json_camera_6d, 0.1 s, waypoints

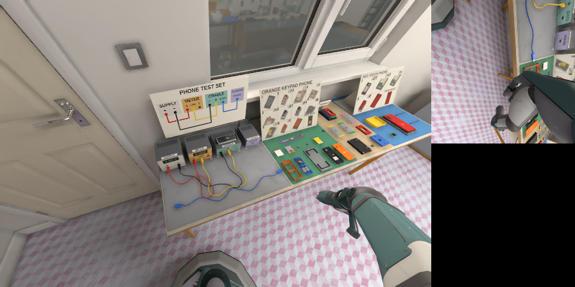R 480 255 575, 69 54 48, -45 -19 87, 15, tips 17 26 106, 17 68 108, 7 44 74. Base. Head 113 52. Camera 696, 0 -61 -79
{"arm": {"position": [0.480, 0.255, 0.575], "rotation": [-0.563, 0.819, -0.110, -0.453, -0.194, 0.870], "gripper": 0.015, "thumb": [0.017, 0.026, 0.106], "index": [0.017, 0.068, 0.108], "middle": [0.007, 0.044, 0.074]}, "base": [0.000, 0.000, 0.000], "head": [1.980, 0.909]}

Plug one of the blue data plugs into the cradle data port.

{"arm": {"position": [0.417, 0.211, 0.620], "rotation": [-0.599, 0.791, 0.122, -0.381, -0.416, 0.826], "gripper": 0.015, "thumb": [0.017, 0.026, 0.106], "index": [0.016, 0.068, 0.107], "middle": [0.007, 0.044, 0.074]}, "base": [0.000, 0.000, 0.000], "head": [1.975, 0.909]}
